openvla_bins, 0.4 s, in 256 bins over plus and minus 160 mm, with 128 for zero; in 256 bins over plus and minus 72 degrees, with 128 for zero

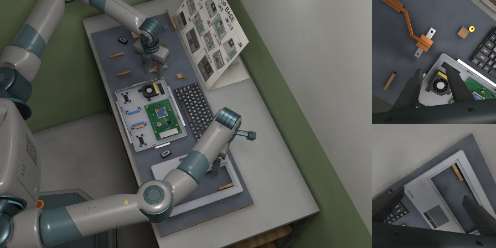R 126 114 1690, -1 47 88, -35 83 -45, 128. L -132 -208 1914, -1 48 88, 89 41 -21, 50. Base. Camera 2510, 1 -48 -88

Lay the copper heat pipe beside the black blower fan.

128 128 128 128 128 128 255 135 106 145 129 104 85 93 128 128 128
